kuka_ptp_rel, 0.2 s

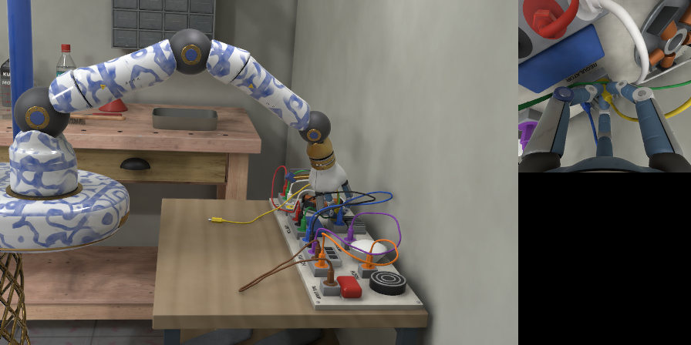R joints -15 59 2 66 23 36 -53, 698 247 51, 27 34 -90, 56 70 44, 6, tips 0 -10 144, 10 5 145, -10 6 145. Torso joints 529. Base. Camera 665 -1264 562, -10 96 -27, 99 13 6

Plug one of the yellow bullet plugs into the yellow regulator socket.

PTP_REL {A1 0.04, A2 0.87, A3 0.14, A4 -0.44, A5 0.00, A6 -0.42, A7 -0.15}
GRIP(26.6)
SET_thumb({thumb_x 0.0, thumb_y 8.4, thumb_z -6.5})
SET_index({index_x -8.4, index_y -4.7, index_z -12.0})
SET_middle({middle_x 8.2, middle_y -5.2, middle_z -12.1})
